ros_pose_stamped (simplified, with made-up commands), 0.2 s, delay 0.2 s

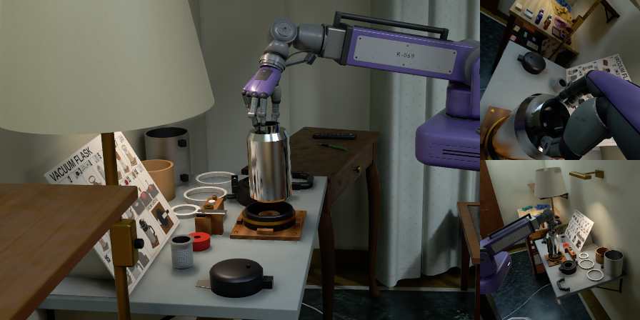R 440 405 265, 1 0 -100, 1 100 0, 52, tips 15 13 122, 24 81 123, 7 80 123, -8 28 65, -17 31 56. Base. Camera -425 1931 694, 50 -82 -28, -86 -52 -4
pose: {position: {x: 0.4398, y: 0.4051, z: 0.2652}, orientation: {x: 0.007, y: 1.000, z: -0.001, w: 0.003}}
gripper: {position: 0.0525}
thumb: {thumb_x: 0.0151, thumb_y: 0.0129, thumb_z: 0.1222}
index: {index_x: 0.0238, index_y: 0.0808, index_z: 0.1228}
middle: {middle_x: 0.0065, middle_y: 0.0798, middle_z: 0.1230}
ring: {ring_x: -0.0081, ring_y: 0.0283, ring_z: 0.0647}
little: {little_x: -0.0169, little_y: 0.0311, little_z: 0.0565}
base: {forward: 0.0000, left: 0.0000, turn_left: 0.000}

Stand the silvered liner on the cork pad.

pose: {position: {x: 0.4398, y: 0.4062, z: 0.2420}, orientation: {x: -0.001, y: 1.000, z: 0.000, w: -0.001}}
gripper: {position: 0.0375}
thumb: {thumb_x: 0.0160, thumb_y: 0.0347, thumb_z: 0.1172}
index: {index_x: 0.0227, index_y: 0.0698, index_z: 0.1221}
middle: {middle_x: 0.0063, middle_y: 0.0666, middle_z: 0.1198}
ring: {ring_x: -0.0083, ring_y: 0.0284, ring_z: 0.0629}
little: {little_x: -0.0165, little_y: 0.0311, little_z: 0.0573}
